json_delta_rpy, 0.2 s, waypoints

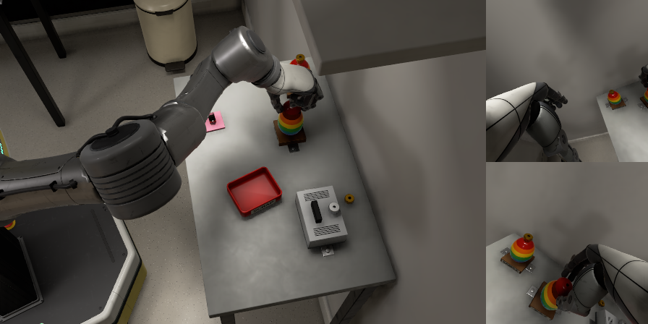R 723 -265 109, 2 0 -100, 95 -30 2, 36, tips 14 25 134, 26 76 135, 7 77 135, -11 46 63. L 675 4 312, 0 0 -100, -100 0 0, 104, tips 9 10 133, 25 -112 135, 7 -113 135, -11 -113 131. Base. Camera 338 -782 969, 23 45 -87, 88 -47 -1

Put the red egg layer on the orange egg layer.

{"right": {"position": {"x": 0.4, "y": -0.2, "z": -7.2}, "grip": 0.20, "thumb": {"thumb_x": -1.0, "thumb_y": 4.9, "thumb_z": -0.8}, "index": {"index_x": -0.1, "index_y": -2.4, "index_z": -1.1}, "middle": {"middle_x": 0.0, "middle_y": -2.7, "middle_z": -0.6}, "ring": {"ring_x": 0.0, "ring_y": 0.0, "ring_z": -0.1}}, "left": {"position": {"x": 0.0, "y": 0.2, "z": 0.0}}}
